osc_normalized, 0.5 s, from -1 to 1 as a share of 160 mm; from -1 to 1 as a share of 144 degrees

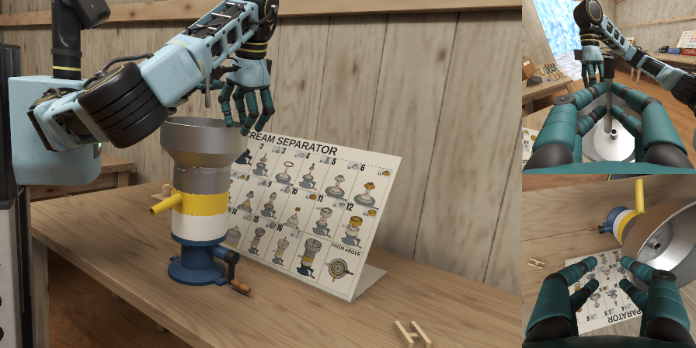R 411 -297 392, 7 26 -96, -43 88 21, 30, tips 19 -23 131, 19 23 131, -19 23 131, -19 -23 131. L 368 -104 470, -10 -99 -11, -99 11 -8, 4, tips 19 9 131, 19 -10 131, -19 -11 130, -19 9 130. Base. Camera 183 -1063 473, 33 92 -22, 94 -32 9

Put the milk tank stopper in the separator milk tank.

[-0.185, 0.552, 0.613, 0.055, -0.108, 0.204, 0.47, 0.000, 0.000, 0.000, 0.000, 0.000, 0.000, 0.000, 0.000, 0.000, 0.000, 0.000, 0.000, -0.022, -0.163, -0.294, -0.016, 0.021, -0.025, 1.00, 0.000, 0.000, 0.000, 0.000, 0.000, 0.000, 0.000, 0.000, 0.000, 0.000, 0.000, 0.000, 0.000, 0.000, 0.000]
